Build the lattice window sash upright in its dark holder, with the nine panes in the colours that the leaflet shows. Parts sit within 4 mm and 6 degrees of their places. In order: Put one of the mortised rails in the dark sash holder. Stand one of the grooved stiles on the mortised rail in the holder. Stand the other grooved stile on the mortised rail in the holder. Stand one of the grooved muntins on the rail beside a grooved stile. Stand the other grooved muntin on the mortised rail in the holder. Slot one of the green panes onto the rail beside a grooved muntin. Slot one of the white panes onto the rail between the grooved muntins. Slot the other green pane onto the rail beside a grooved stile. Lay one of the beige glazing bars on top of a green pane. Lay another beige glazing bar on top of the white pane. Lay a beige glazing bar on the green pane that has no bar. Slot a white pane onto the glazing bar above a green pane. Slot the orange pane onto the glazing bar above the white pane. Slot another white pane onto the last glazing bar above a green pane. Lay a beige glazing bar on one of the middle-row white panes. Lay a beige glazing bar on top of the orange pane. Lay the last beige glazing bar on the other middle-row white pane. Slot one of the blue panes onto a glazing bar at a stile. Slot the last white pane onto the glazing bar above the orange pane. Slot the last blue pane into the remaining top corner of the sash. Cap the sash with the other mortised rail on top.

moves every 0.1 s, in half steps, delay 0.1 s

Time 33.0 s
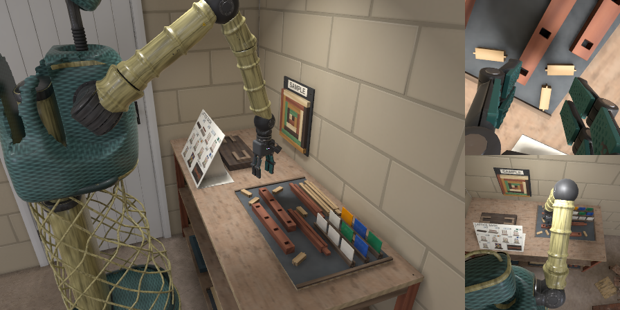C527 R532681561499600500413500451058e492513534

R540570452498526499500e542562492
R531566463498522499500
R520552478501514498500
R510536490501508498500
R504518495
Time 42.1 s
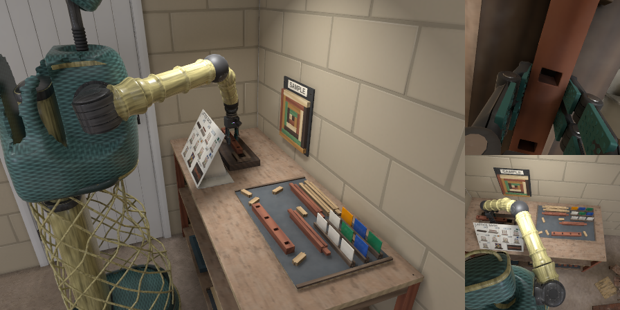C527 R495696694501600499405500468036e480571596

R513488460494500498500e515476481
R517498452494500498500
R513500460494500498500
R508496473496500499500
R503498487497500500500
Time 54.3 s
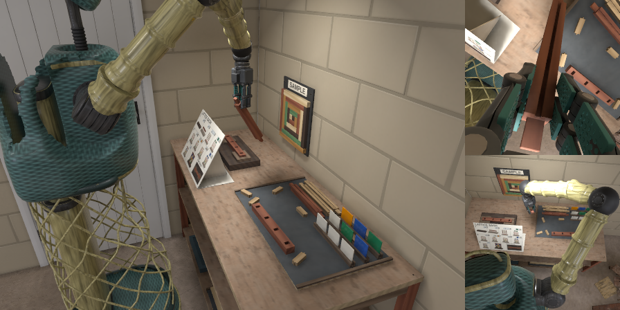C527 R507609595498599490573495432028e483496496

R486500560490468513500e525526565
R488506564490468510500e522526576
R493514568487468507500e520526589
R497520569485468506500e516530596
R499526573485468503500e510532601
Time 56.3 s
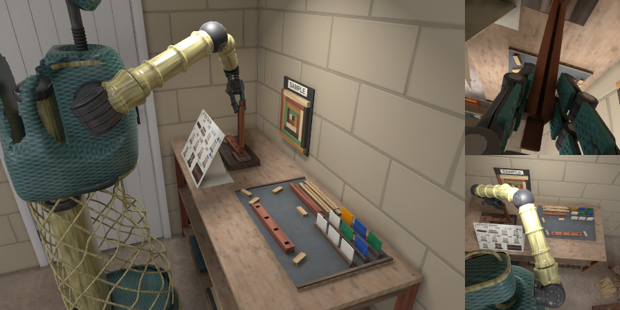C527 R506638662519581445594500533028e479540586

hold
R501502498
R503508500
R503514500
R501518498
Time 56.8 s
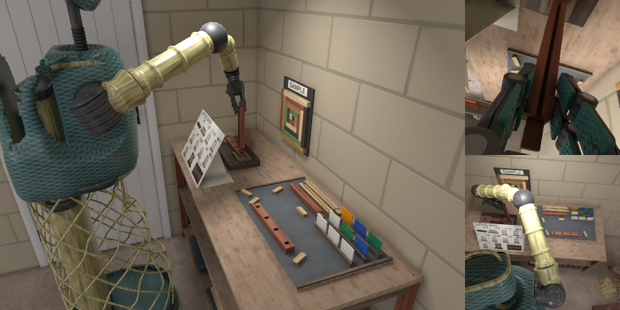C527 R506640662519581445595500533028e479541587

R501516498
R500510500
hold
R498500499
hold
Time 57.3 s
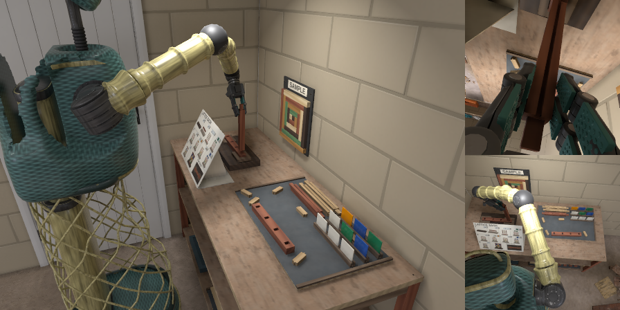C527 R506643662519581445595500533028e479543587

hold
R500506500
R500514500
R499520502
R497522500
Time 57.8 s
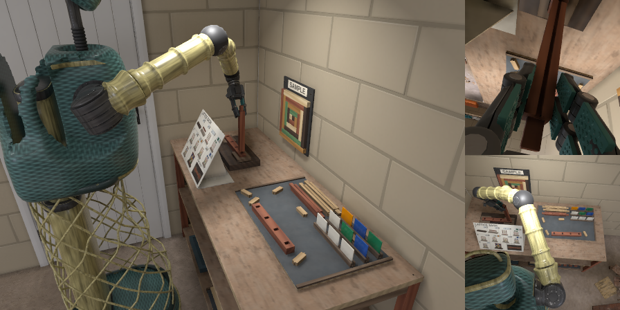C527 R506646662519581445595500533028e480544588

R498516499
R500508500
R500504500
hold
hold
R498502499500500500522
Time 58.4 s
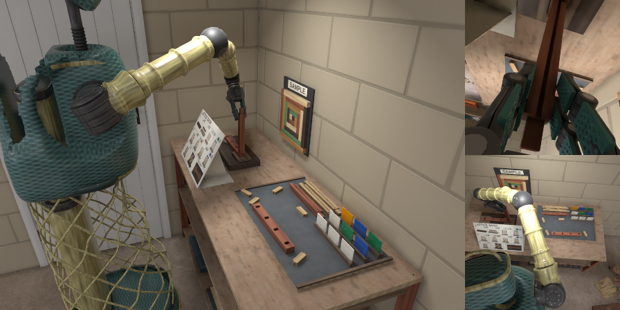C527 R506648662519581445595500533028e479546588

hold
hold
R500500500
R500500500
hold
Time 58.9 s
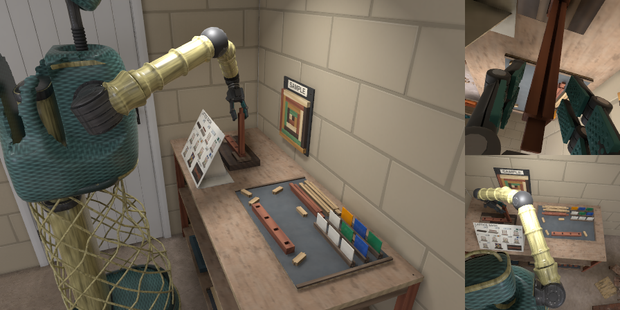C527 R506648662519581445595500533050e479546588

hold
hold
hold
R500476500e505492491
R500450500
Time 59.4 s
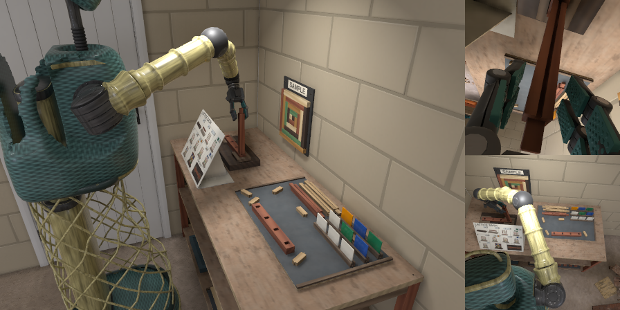C527 R506648662519581445595500533050e480545588

R501424498501502498500
R501412496503506500500
R505420491504512501500e502458471
R511438486508518499500e511468466
R519460479511526499500e518476461
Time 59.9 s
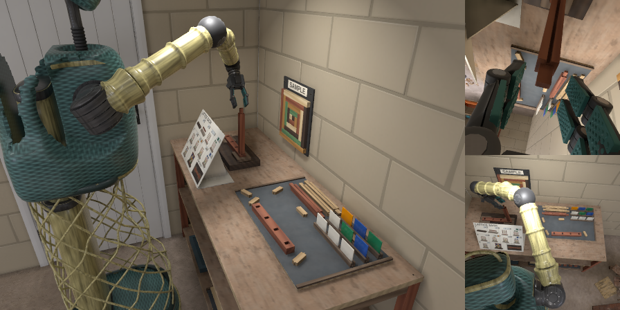C527 R507628661516583446596498526050e480533581

R521474473514530498500
R521480473514532498500
R521480473514534498500
R521482473516534499500
R521482473517534498500
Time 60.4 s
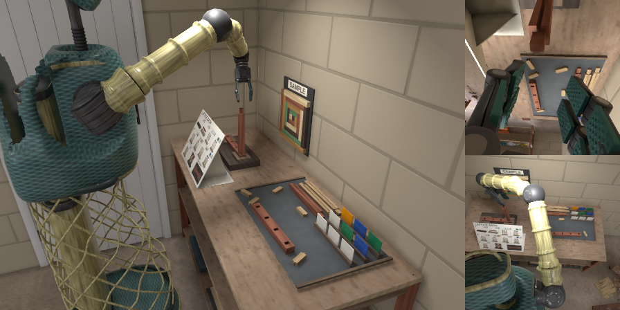C527 R513621654503589455600495496050e486527568

R522480474517534498500e524484443
R522478474517534498500
R521482473516534499500
R521484473515534497500
R521490473514534495500
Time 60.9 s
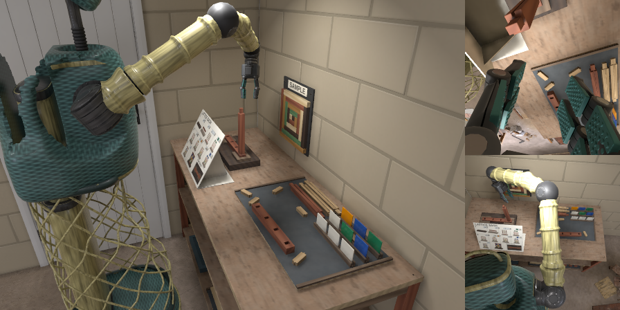C527 R519616646493595471593496463050e491521553

R524494473514534495500e513486447
R524502473513532493500e512488449
R524508473512532491500e507484455
R522514474510534490500e503482464
R522518474508534486500e499482469
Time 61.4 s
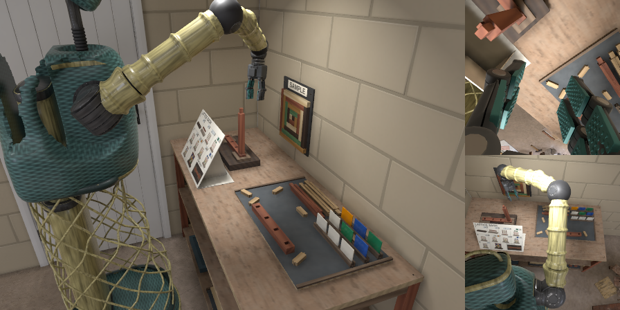C527 R526616639492599485576496435050e493517540

R522526474507532485500
R522532474507532485500
R524532473507534485500
R524532473505534484500
R524534473505532484500
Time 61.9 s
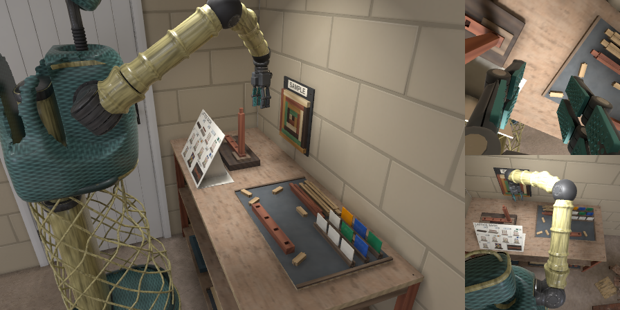C527 R533625631504600493547492412050e491512536

R522534472505532484500e490486500
R522534472505534484500
R524534473505534484500
R522532474505532484500
R522532474505532484500
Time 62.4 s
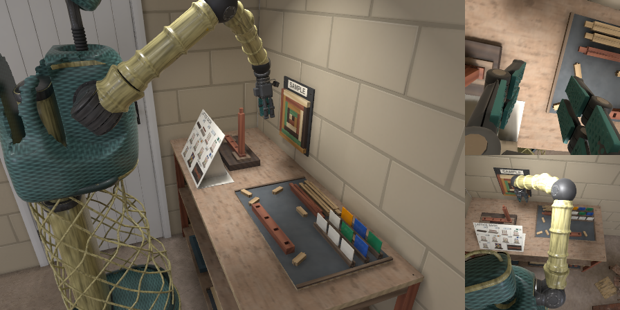C527 R539634623516599494518491402050e487508539

R521534473504534485500
R524534473504534485500e481492534
R524534473505532484500e481494538
R522536472502532484484e476498550
R522538472499532484500e475506562
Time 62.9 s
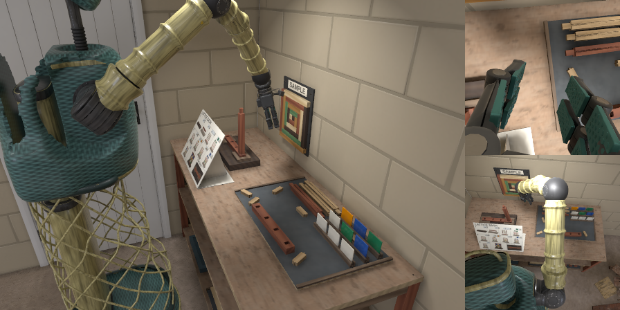C527 R546644616528596492485496401050e481506549

R524540473497534485500e477514566
R524544473495534486500e479522570
R522546472494534485500e483530571
R520548470491532485500
R520550470490532487500
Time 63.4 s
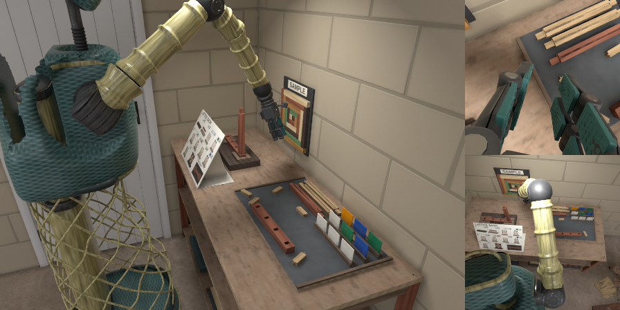C527 R552656608536591478454497411034e477513567

R521550473489534489500e514556541
R522552472489534489500e526564525
R523554470489534489500e533568516
R520552470487534487500e536572513
R520550470487534487500e539574505
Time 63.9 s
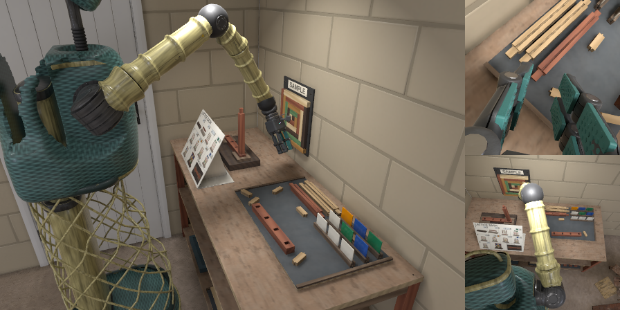C527 R559670599535583457427495431034e484530574

R519554472489534489500e535578507
R522552472489532489500e523576516
R522552472489530489500e517580523
R518554476490528490500e517580518
R512556481492522491500e516576512
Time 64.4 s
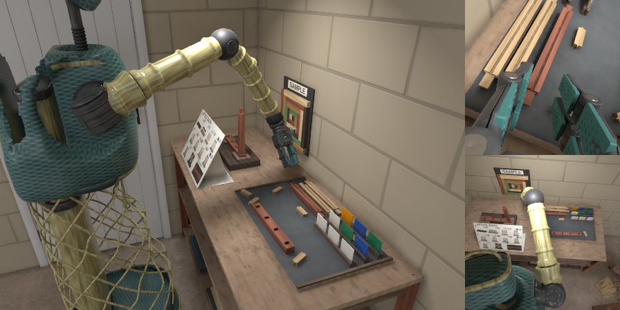C527 R565685592527574438409498458034e491552577

R508548486495514494500
R505534494498508496500
R501516498
hold
hold
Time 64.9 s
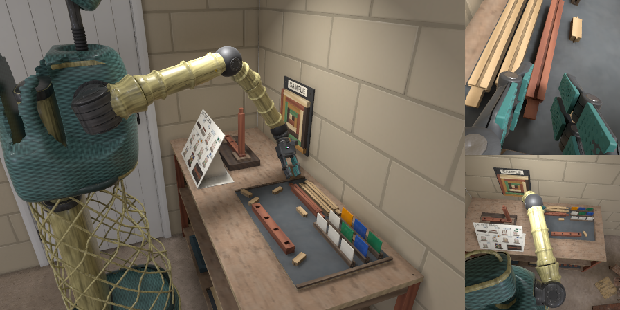C527 R567695589523571433405500468034e493562579

hold
R505506486500500500505
R510514475
R510526467
R512534469
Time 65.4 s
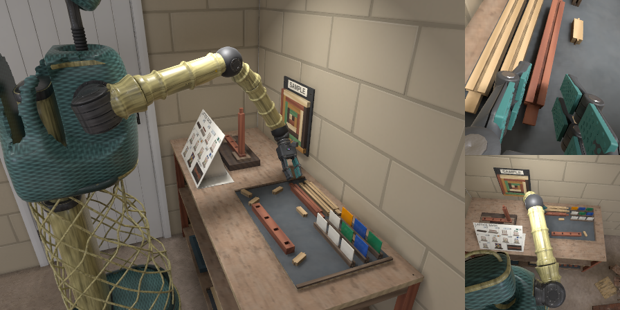C527 R568697586523571433405500468039e494564577

R509536479
R502536494e509532495
R499530502
R500520500
R500510500
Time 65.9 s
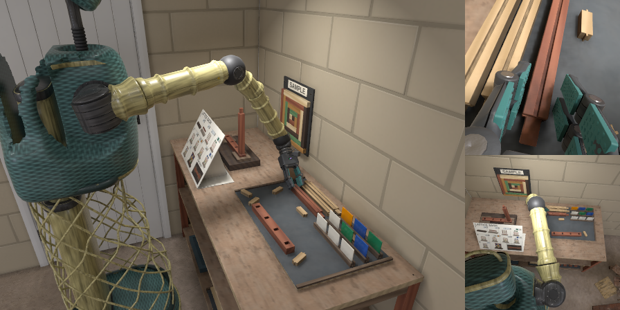C527 R570706582523571433405500468039e496571576

hold
R500498500
R500498500500500500461
hold
hold
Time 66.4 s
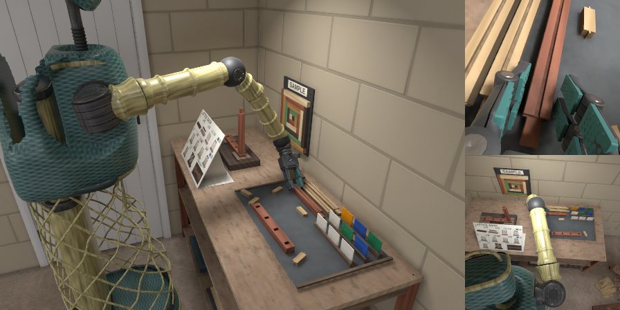C527 R570707582523571433405500468031e496572576

hold
hold
hold
R498480499
R497458500
R493432502502500501500
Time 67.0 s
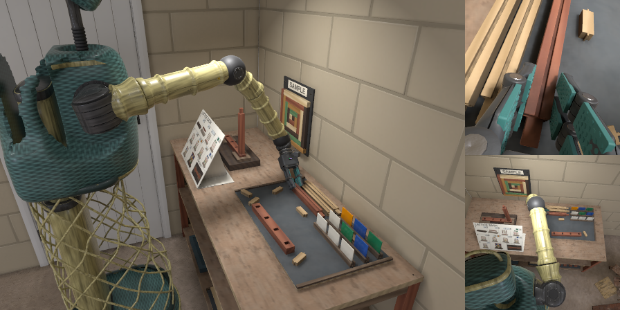C527 R569703582523571434405500467027e495567576

R485416506506500502500e493418487
R475406513512500504500e492398471
R462406516518502506500
R452404519521502509500
R449404524523500510500e482388445
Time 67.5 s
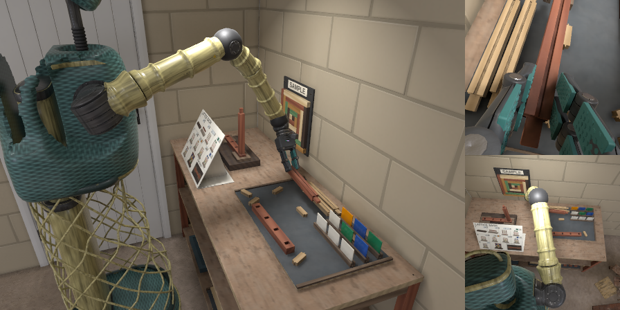C527 R561678585520580444406501467027e491539569

R445404525525500510500e483394434
R446404524525502510500e481400427
R446404524525502510500e480408424
R446406524526500512500e480416421
R445406525526500512500e479424416
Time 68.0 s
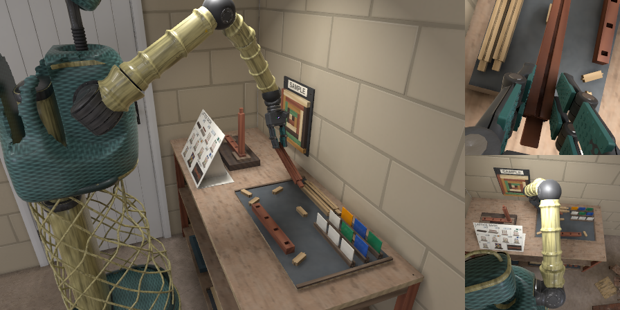C527 R545650593512594468406501467027e485511549

R446406527525500510500e479434413
R447410530525500510500e479444416
R446414537525500510500e482454422
R447420545525500510500e486464431
R445424554527500511500e489472439
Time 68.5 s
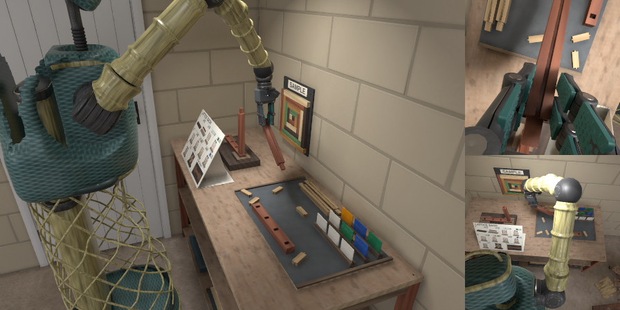C527 R532628601505599490406501467027e480496527

R445432561526500512500e494482449
R447436568525500510500e498490458
R445444577525500510500e502498468
R446448582527500511500e504502478
R445450587527500511500e508506486
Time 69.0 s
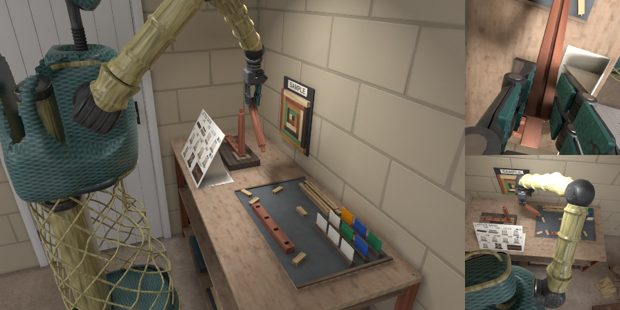C527 R517612621496599514405500467027e478493518

R446452590528500509500e510508490
R447452588528500509500e511510496
R447452588527500511500e511512499
R447454588525500510500e515514504
R450460588525500510500e515518509
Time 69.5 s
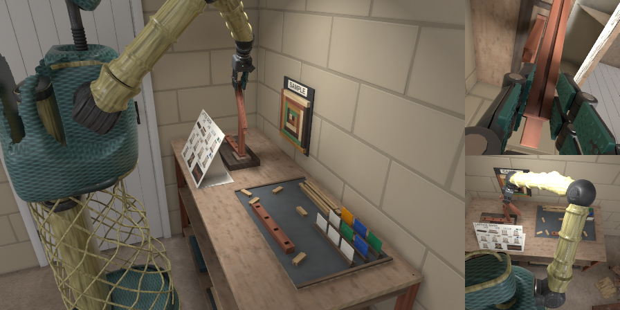C527 R502599645487592537405500467027e481495518

R455470587525500510500e517522518
R460484588524500508500e520528526
R468498587521500506500e525532537
R474514586518500506500e526538545
R479532585516502505500e527546554
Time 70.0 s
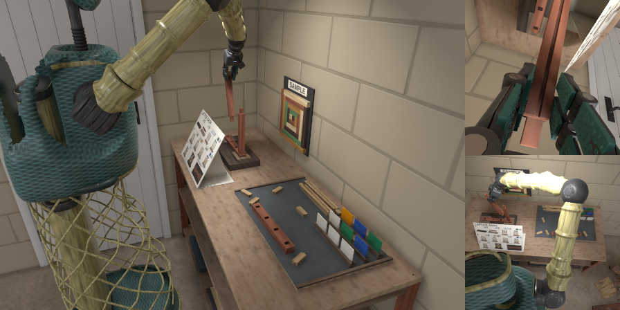C527 R492596668481582554406500467027e485502527

R486548583515502504500
R492560582512500504500
R497570582509500505500
R500576581509500502500
R500578581509502502500e522578570
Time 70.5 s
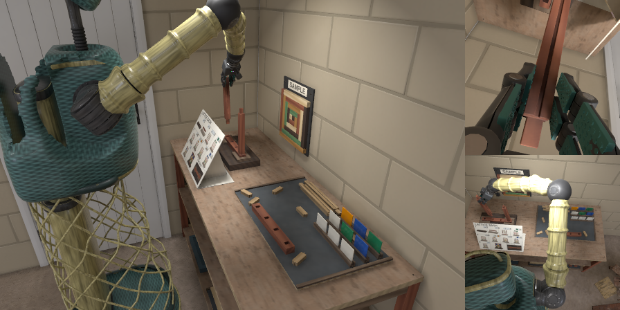C527 R489615693478575562406500467027e492519546

R501578580509502502500
R500576576509500502500
R500572566508502503500
R499568550506502502500
R500554530
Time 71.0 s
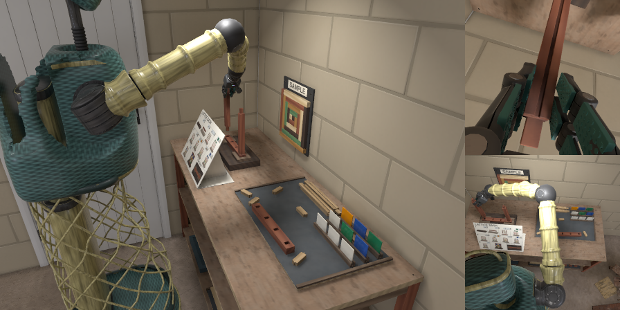C527 R489633709477571566405500467027e495540563

R500536513
R502518504
hold
hold
hold
R497504500
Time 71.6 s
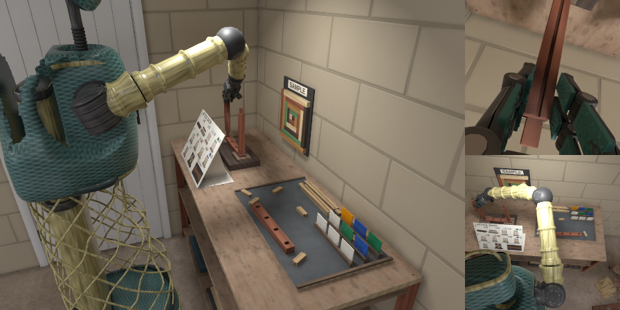C527 R489638711477571567405500468027e496543565

R499510502
R499518502e507520501
R499522502e507522501
R499518502
R500512500
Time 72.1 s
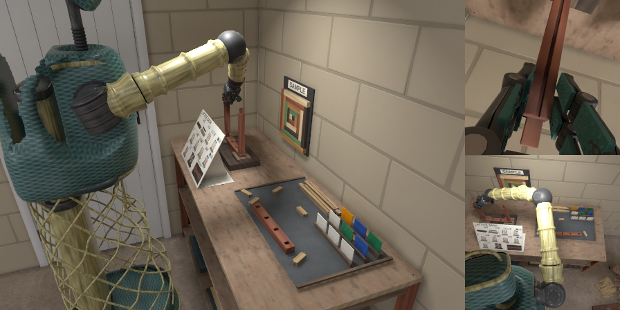C527 R489643712477571567405500468027e496547566

hold
R498500499
hold
hold
R500506500
R500514500
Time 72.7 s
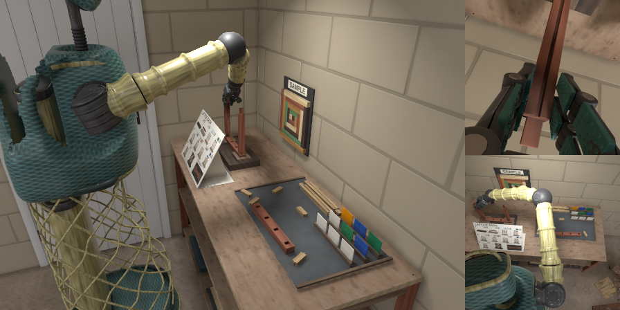C527 R489643712477571567405500468027e497548566

R500520500
R501522498502498501500
R501518498
R500510500500500500500
R500504500
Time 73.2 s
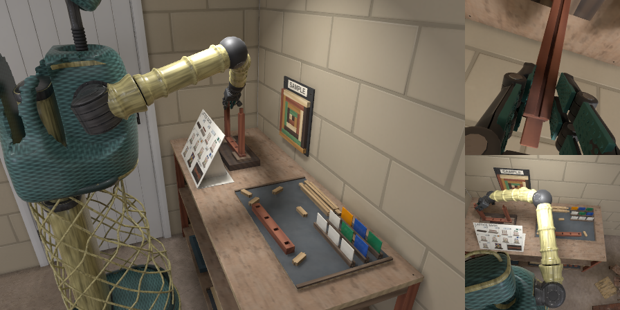C527 R489648711476570567406500467027e498552566

hold
hold
R502504501500500500523
hold
hold
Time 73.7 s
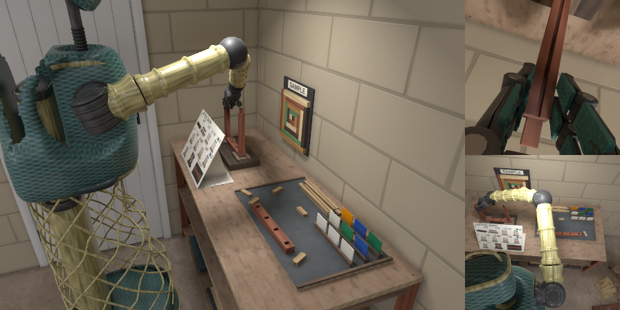C527 R489649711476570567406500467042e498553566

hold
R498498499
hold
hold
R500478500
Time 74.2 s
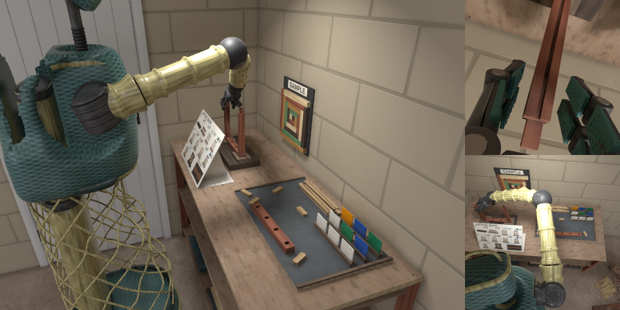C527 R489649712476570567406500467051e498552566

R500452500
R501426496498500499500
R503414490496500499500e487440485
R516418477491500498500e486436479
R529438459485500496500e484436478
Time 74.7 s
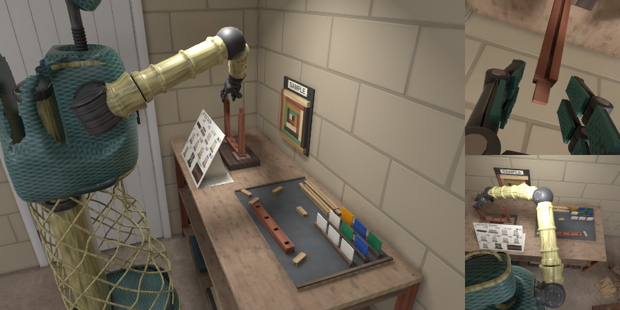C527 R490632710477572566406500467051e495538562

R544458440478500493500e482436478
R555476426472498491500
R561486418470500490500
R564494418470500490500
R562500417470500490500e483466489
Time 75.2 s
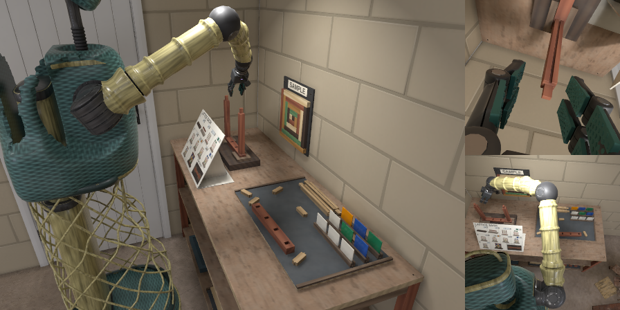C527 R504623691484586548406500467051e489522557

R562508417467500490500e485474493
R561518418467500490500e486480502
R559526421470500489500e487486507
R557536423470500489500e490494510
R557542423470500490500e493502515
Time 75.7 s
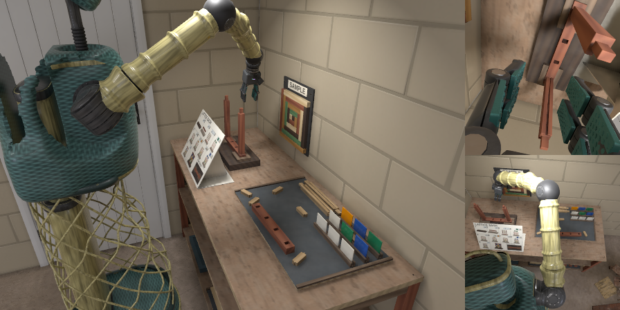C527 R521627669492597522406500467051e486517556

R557550423470500489500e495508519
R556556425472500491500e498514522
R555560426472500491500e499518524
R553560425472500491500e501524528
R553558425472500491500e504528528
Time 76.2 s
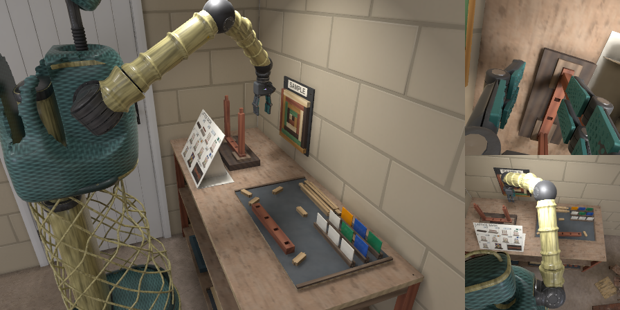C527 R537641648501600497405500467051e487521560

R555558426473500489500e504530528
R555562426473500489500e504536531
R554562428472500491500e507542531
R552560429472500491500e507546531
R551562428473500489500e507550533
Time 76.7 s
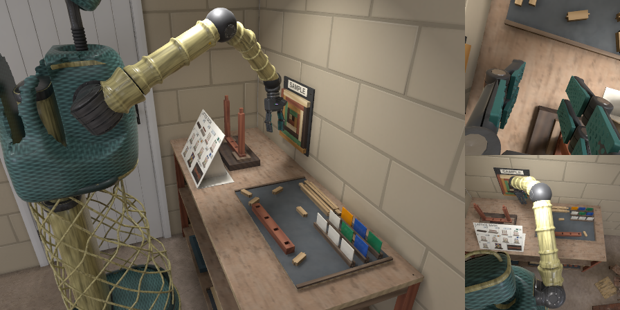C527 R552657628509596472405499468051e489531567

R552564426473500489500e510556530
R552562429473500489500e511560529
R551564431475500490500e512566527
R551566431475498490500e513572523
R550566430473498492500
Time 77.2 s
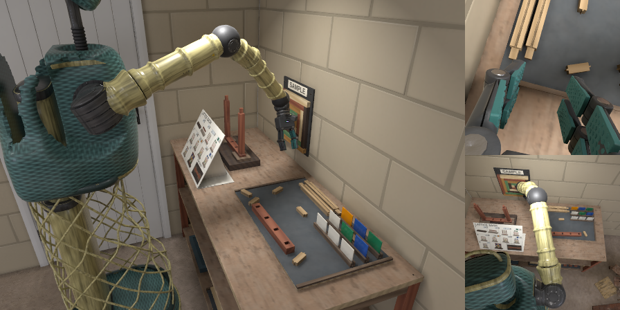C527 R567674608516585450405500469051e492548573

R547566433475500490500
R543566442477500490500
R533566455482498494500
R520554470488498496500
R511538483492498497500e507544501
